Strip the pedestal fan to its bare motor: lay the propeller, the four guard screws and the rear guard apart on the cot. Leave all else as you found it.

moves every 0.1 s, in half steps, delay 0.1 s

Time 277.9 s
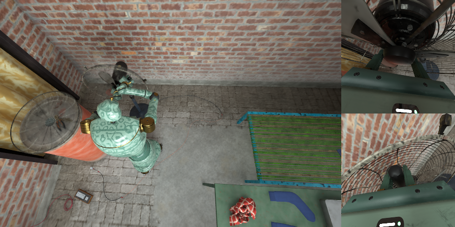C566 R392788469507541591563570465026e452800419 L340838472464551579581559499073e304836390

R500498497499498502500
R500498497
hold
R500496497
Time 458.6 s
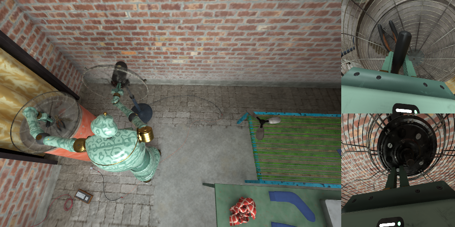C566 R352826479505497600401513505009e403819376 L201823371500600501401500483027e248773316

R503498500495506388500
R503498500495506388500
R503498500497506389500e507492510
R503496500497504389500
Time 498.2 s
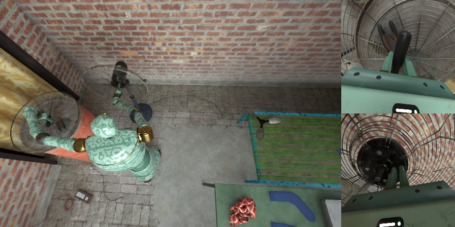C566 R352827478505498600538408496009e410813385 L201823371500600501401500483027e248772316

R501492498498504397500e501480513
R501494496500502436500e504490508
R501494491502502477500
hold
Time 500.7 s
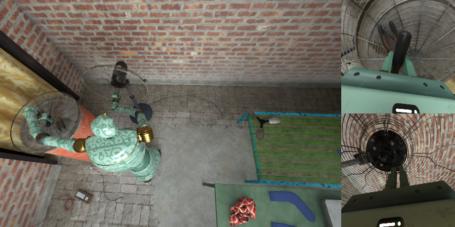C566 R352827463505497600512401497009e416820383 L201823371500600501401500483027e248772316

R501500498506494611500
R501498498505494612500
R501498498505496612500
R500500493505496602500
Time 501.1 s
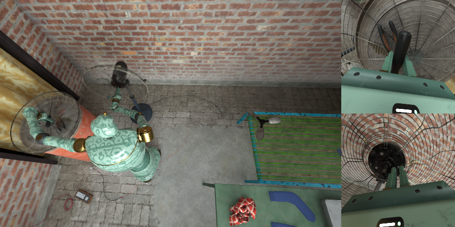C566 R352827463505497600588452494009e415826378 L201823371500600501401500483027e248772316

R501504458503498564500
R507508426
R531528431490496503500
R554552453480490497500e579548480
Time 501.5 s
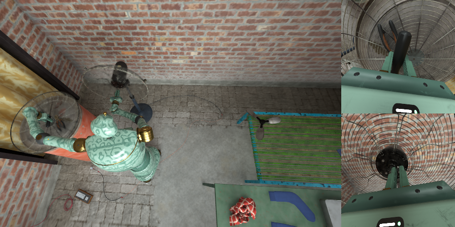C566 R352828453504498600599490495009e420835371 L201823371500600501401500483027e248772316

R570568472474488496500e594542487
R577574479471488496500e595534485
R579576480471486496500
R577574479471486496500
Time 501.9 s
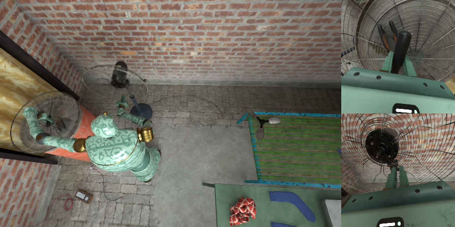C566 R367843447495518598599489507009e440842367 L201823371500600501401500483027e248773316

R579574480471488496500
R579576480468488496500
R579576480468486496500
R579572480470486498500
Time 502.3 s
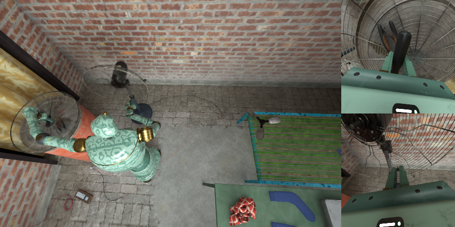C566 R382857443487537592598489518009e456844364 L201823371500600501401500483027e248773316

R578574478470486498500
R578574478471486496500
R578574478471486496500
R578572478470486498500
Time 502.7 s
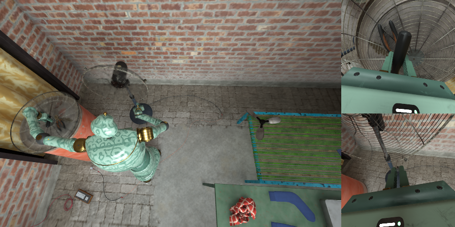C566 R401875438478558578594493532009e479837361 L201823371500600501401500483027e248773316

R581572477470486498500
R575566478472488497500
R547540487483492500500
R516512495493498500500
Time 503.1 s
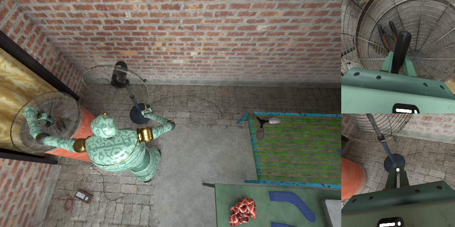C566 R417890433472573562591499542009e491828361 L202823371500600501401500483027e248773316

hold
hold
hold
B501506500
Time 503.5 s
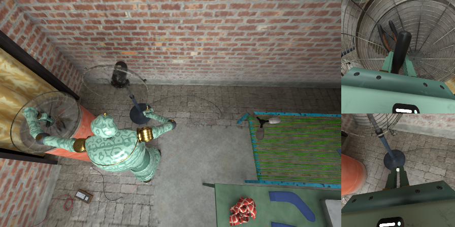C566 R417890433472574561591500542009e491828362 L201823371500600501401500483027e248773316

R500500500 B504516500
B507527500
B510537500
B512545500
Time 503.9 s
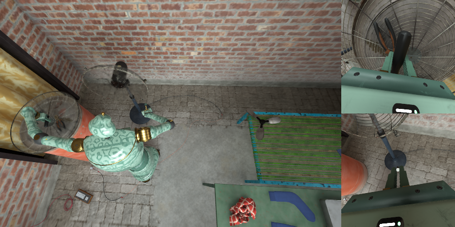C566 R409891434472574561591500542009e480828362 L193823371500600501401500483027e237773316

B513551500
B514555500
B514557500
B514555500
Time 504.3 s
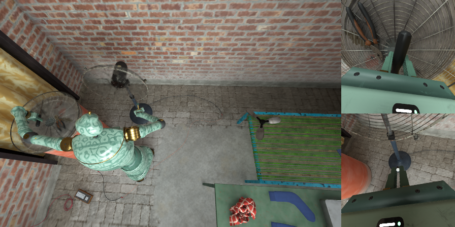C566 R385891435472574561591500542009e456828364 L170823373500600501401500483027e213773318

B513551500
B512546500
B510539500
B507530500
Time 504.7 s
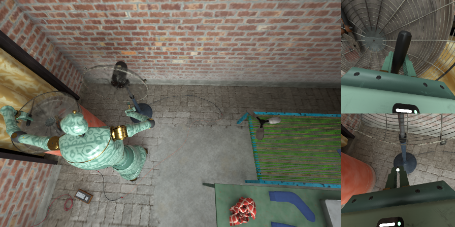C566 R363891437472574561591500542009e435828366 L147823375500600501401501483027e193773320

B505519500
hold
hold
hold
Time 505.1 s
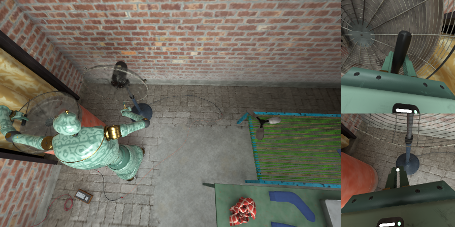C566 R356891438472574561591500542009e430828366 L140823376500600501401501483027e188773320

hold
hold
hold
hold
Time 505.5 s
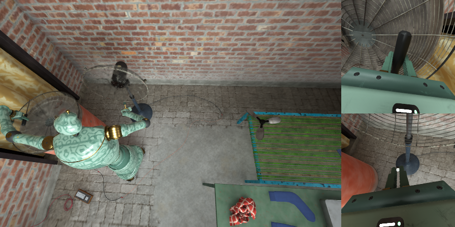C566 R356891438472574561591500542009e430828366 L140823376500600501401500483027e188773320

hold
hold
hold
L500538497
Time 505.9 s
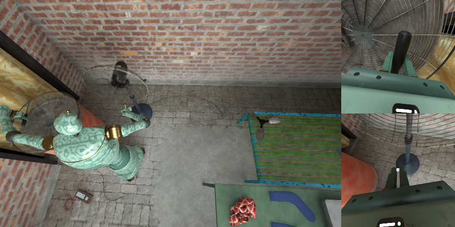C566 R356891438472574561591500542009e430828366 L141823376500600501401500483027e188773320

L499578494
L496590495
L498576496
L500554497
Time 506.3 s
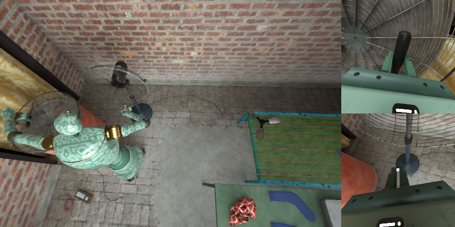C566 R356891438472574561591500542009e430828366 L140836375500600501401500483027e188776320

L501536498
L501528498
L501524498500498500500
L500514500
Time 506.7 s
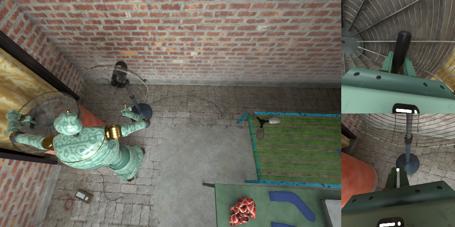C566 R356891438472574561591500542009e430828366 L140847375500600501402500483027e188780322

hold
hold
hold
L501502498
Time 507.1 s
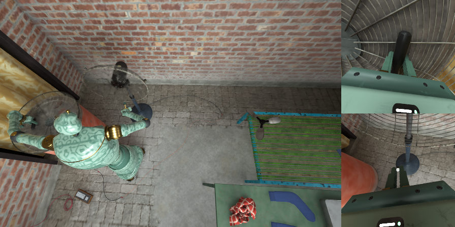C566 R356891438472574561591500542009e430828366 L140848375500600501402500482027e188780322

L501508498
hold
hold
hold
L501502498
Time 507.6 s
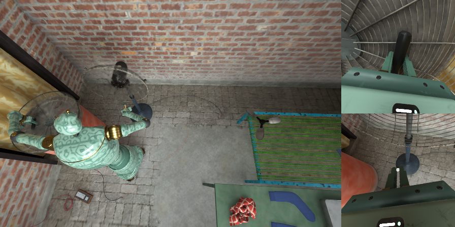C566 R356891438472574561591500542009e430828366 L140848375500600501402500482027e188780322

L501498498
hold
hold
L500498500500500500514
hold
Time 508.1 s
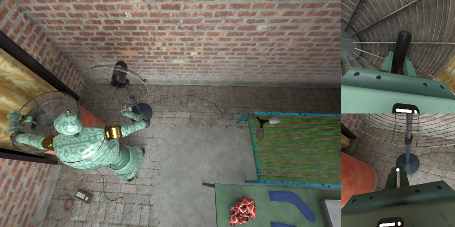C566 R356891438472574561591500542009e430828366 L140848375500600501402500482027e188780322

hold
hold
hold
hold
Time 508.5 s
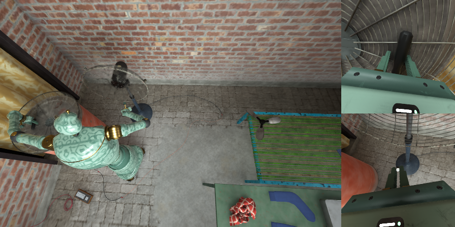C566 R356891438472574561591500542009e430828366 L140848375500600501402500482041e188780322

hold
hold
L501496498
L501482498
L500464500
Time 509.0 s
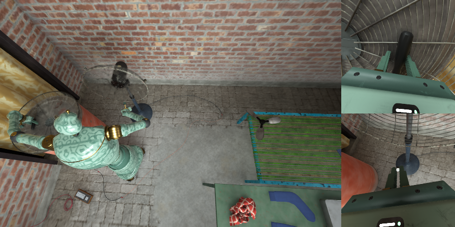C566 R356891438472574561591500542009e430828366 L140847375500600501402500482041e188780321

L500448500
L500436500
L500422500
L501410498
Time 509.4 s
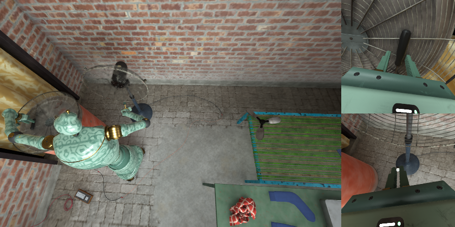C566 R356891438472574561591500542009e430828366 L140833375500600501402500482041e187776320

L501404498
L500410500e501470508
L502444501e501478508
L500480500e500492503
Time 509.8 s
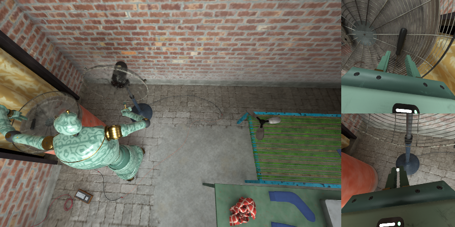C566 R356890438472574561591500542009e430828366 L140816375500600502402500482041e188771321

L500498500e500500503
Le500500500
hold
hold
L532484528506512499486
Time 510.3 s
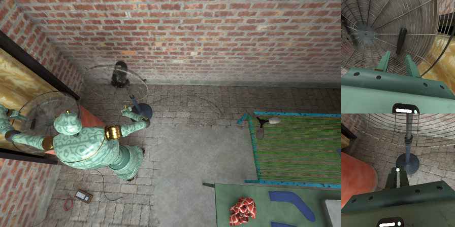C566 R356891438472574561591500542009e430828366 L140816375500600501402500482041e188771321

L565470557511524498500
L579462565514528498500
L581462566514526498500
L579462565514526498500
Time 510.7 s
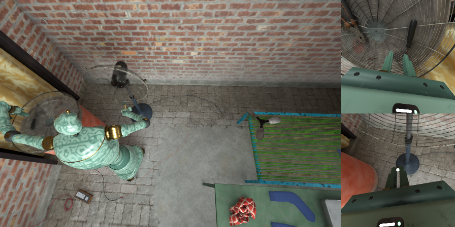C566 R356891438472574561591500542009e430828366 L153809386502600509400502498027e188770320

L579462565515528496500
L580464563515528496500
L581468562514526498500e506484522
L585476557516526499500
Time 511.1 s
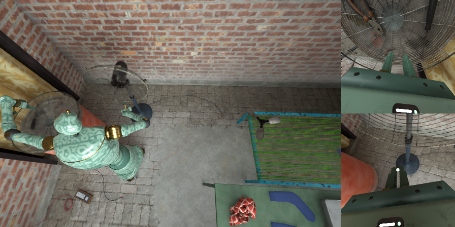C566 R356891438472574561591500542009e430828366 L168802398505598518401502516027e188768323

L587484551520524500500
L591496544525520503500
L595504539530518507500
L597510536533516509500
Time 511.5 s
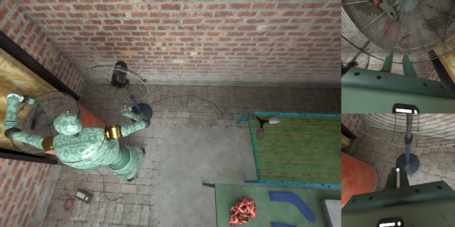C566 R356891438472574561591500542009e430828366 L190799411507594533406495535027e188768323

L598514532533516509500
L599516530531516508500
L601516531531516508500
L601516531534516508500e500504507
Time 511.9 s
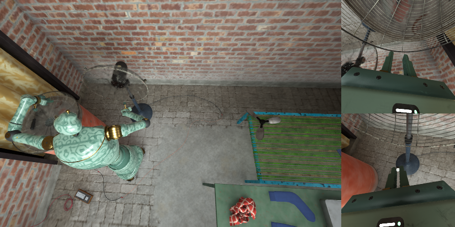C566 R356891438472574561591500542009e430828366 L211802418506585553412479543027e188771322

L601514531534518508500
L601514531533518509500
L601514531531516508500
L602514530533516509500
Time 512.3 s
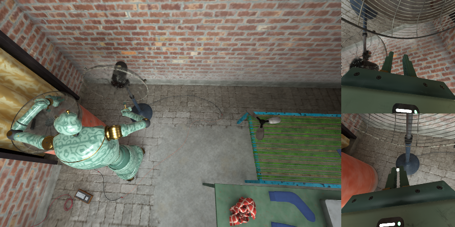C566 R356890438472574561591500542009e430828366 L231804424508572569419465546027e189772325

L597512526531516508500
L563506516519510504500
hold
hold
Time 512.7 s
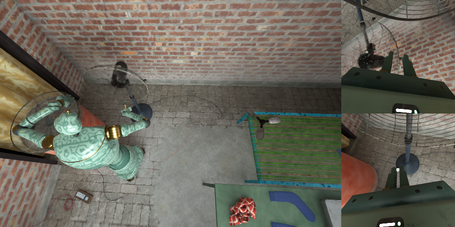C566 R356891438472574561591500542009e430828366 L250807430512558581426451546027e191776335

hold
hold
L500500500
hold
L497502500
